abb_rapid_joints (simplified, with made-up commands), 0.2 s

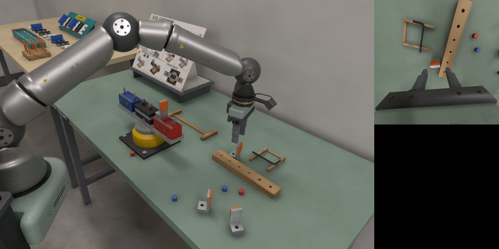R joints 53 57 -36 66 32 67 32, 252 -622 905, 0 1 -100, -86 50 1, 46. Torso joints 511. Base. Camera -528 -466 1433, 85 2 -53, 2 -100 0
MoveAbsJ [52.9,57.1,-36.0,65.8,32.2,67.3,31.6], v10, fine, tool0;
g_MoveTo 46.1;
Set_torso [511.2];
Set_base [0.0,0.0,0.0];

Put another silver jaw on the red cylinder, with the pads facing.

MoveAbsJ [53.6,58.4,-35.7,64.4,32.5,66.7,31.6], v60, fine, tool0;
Set_base [0.0,-0.1,0.0];
